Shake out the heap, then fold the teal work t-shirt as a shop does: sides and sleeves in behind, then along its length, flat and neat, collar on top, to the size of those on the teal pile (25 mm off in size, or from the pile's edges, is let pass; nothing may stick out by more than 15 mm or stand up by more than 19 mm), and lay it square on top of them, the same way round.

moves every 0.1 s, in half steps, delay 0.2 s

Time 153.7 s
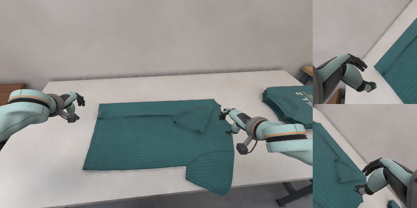C544 R559610330490593535478464590040t512513605i517566605m504566605e628571249 L426603341500598521497521402045t513489604i517432605m503432605e372573257 E495538

R503552442522494507500 L511542445490502499500
R502542428524496507500 L513540441488500499500
R501534416526498507500 L514540435486500499500
R499532410526500509500 L513542437486500499500
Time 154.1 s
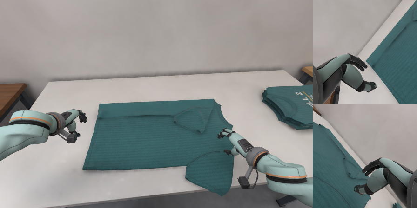C543 R559622318484586548474449582040t512513605i517566605m504566605e625584227 L429612329500599514496514401045t513490604i517432605m503432605e370576251 E495538

R497532408524500509500 L513540445488500501500
R497534412518502507500 L510538455490502499500
R498536418512502505500 L508540460492500500500
R496536420510500503500 L506538466494500500500
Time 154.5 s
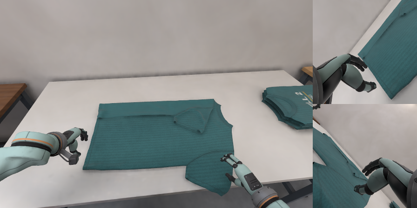C543 R557630299480576562477435572040t512513605i517566605m504566605e605596192 L431622317500600505495505400045t513490604i517432605m503432605e369579247 E495538

R496534422508498502500 L506534472494500500500
R497528436506500502500e378494431 L505526480
R498518456506500502500 L505518488498500500500
R501508478 L504508494
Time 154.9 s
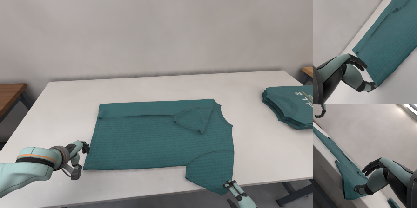C543 R556637283480572567478430568040t512513605i517566605m504566605e575596171 L432630310500600501496501400045t513490604i517432605m503432605e370583243 E495538

R502502494
hold
hold
hold
